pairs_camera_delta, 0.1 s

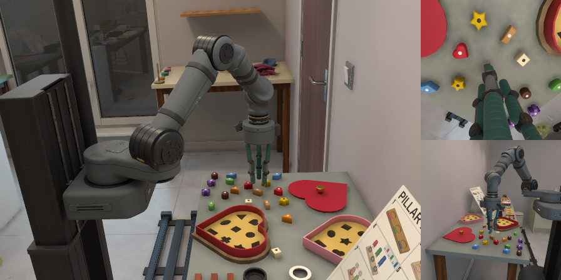R 160 126 1325, 5 93 37, -14 38 -92, 28. Base. Camera 696, -6 -92 -38

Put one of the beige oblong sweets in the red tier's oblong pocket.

position x=+3 y=+24 z=+13 rotation rx=+0.4 ry=+0.6 rz=-0.1 | base forward=+0 left=+0 turn_left=+0.0
